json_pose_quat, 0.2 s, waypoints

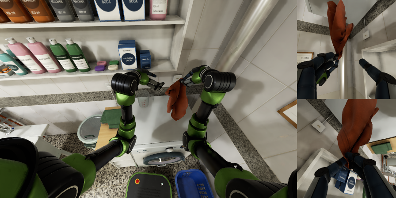R 602 -161 1313, 56 41 -72, -82 42 -39, 0, tips 0 -6 146, 12 5 148, -12 4 147. L 563 -5 1331, 49 -72 -50, 86 51 11, 61, tips 0 40 146, 12 -38 147, -12 -39 147. Base. Head 5 48. Camera 113 6 1674, 66 6 -75, 9 -100 0
{"right": {"position": [0.602, -0.161, 1.313], "rotation": [0.372, -0.538, 0.756, 0.006], "gripper": 0.000, "thumb": [0.000, -0.006, 0.146], "index": [0.012, 0.005, 0.148], "middle": [-0.012, 0.004, 0.147]}, "left": {"position": [0.563, -0.005, 1.331], "rotation": [0.457, 0.451, 0.738, -0.208], "gripper": 0.061, "thumb": [0.000, 0.040, 0.146], "index": [0.012, -0.038, 0.147], "middle": [-0.012, -0.039, 0.147]}, "base": [0.000, 0.000, 0.000], "head": [0.086, 0.839]}

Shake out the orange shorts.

{"right": {"position": [0.603, -0.167, 1.316], "rotation": [0.359, -0.539, 0.762, -0.005], "thumb": [0.000, 0.028, 0.123], "index": [0.012, -0.024, 0.131], "middle": [-0.012, -0.023, 0.131]}, "left": {"position": [0.551, 0.017, 1.321], "rotation": [0.456, 0.449, 0.738, -0.216], "index": [0.012, -0.039, 0.146], "middle": [-0.012, -0.038, 0.147]}}
